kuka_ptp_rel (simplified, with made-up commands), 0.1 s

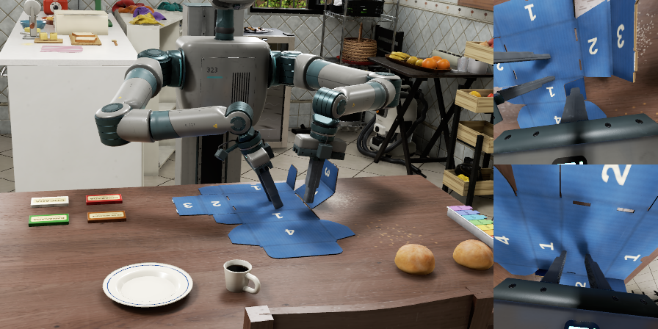R joints 78 26 -76 97 88 -75 -20, 619 11 19, 2 43 -90, -100 3 0, 46. L joints 91 23 -88 80 95 -86 55, 689 81 48, 0 -13 -99, 3 99 -13, 0. Torso joints 514. Base. Camera 2174 -561 672, -90 28 -32, 28 96 5

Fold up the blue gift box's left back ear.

L: PTP_REL {A1 -0.65, A2 -0.08, A3 0.15, A4 -0.08, A5 -0.18, A6 0.59, A7 -0.05}
L: GRIP(0.3)
